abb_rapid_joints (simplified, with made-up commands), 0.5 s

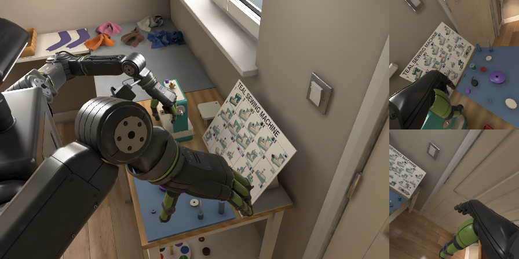R joints 8 117 32 111 -67 82 -146, 360 -334 511, 0 0 -100, 100 0 0, 96, tips 15 -12 123, 21 106 124, 4 106 125, -13 107 122, -28 104 102. L joints 30 73 -27 120 77 -64 3, 427 292 198, -1 0 -100, -83 56 1, 27, tips 15 -18 125, 15 -76 126, 6 -44 74, -10 -40 66, -21 -39 59. Torso joints 425. Base. Camera 261 -632 930, 22 73 -64, 96 -30 -1
T_ROB_R: MoveAbsJ [8.5,117.3,32.3,111.2,-67.4,82.3,-146.2], v10, fine, tool0;
T_ROB_R: g_MoveTo 96.0;
T_ROB_R: Set_thumb [15.0,-11.9,123.1];
T_ROB_R: Set_index [21.1,105.6,124.2];
T_ROB_R: Set_middle [4.0,106.2,125.3];
T_ROB_R: Set_ring [-12.5,106.7,121.6];
T_ROB_R: Set_little [-28.1,104.3,102.2];
T_ROB_L: MoveAbsJ [29.9,72.8,-26.9,119.6,77.4,-64.2,2.7], v10, fine, tool0;
T_ROB_L: g_MoveTo 26.9;
T_ROB_L: Set_thumb [15.2,-17.8,124.6];
T_ROB_L: Set_index [14.9,-75.6,125.8];
T_ROB_L: Set_middle [6.0,-43.7,74.0];
T_ROB_L: Set_ring [-9.8,-40.2,65.9];
T_ROB_L: Set_little [-21.4,-39.2,59.5];
Set_torso [425.3];
Set_base [0.0,0.0,0.0];

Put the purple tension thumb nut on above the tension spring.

T_ROB_L: MoveAbsJ [29.1,56.8,-35.7,107.1,60.3,-59.7,3.2], v300, fine, tool0;
T_ROB_L: g_MoveTo 26.5;
T_ROB_L: Set_thumb [15.3,-17.2,124.5];
T_ROB_L: Set_index [14.6,-75.8,125.8];
T_ROB_L: Set_middle [6.6,-43.7,74.9];
T_ROB_L: Set_little [-21.3,-38.8,59.7];
Set_base [-0.1,-0.1,0.0];
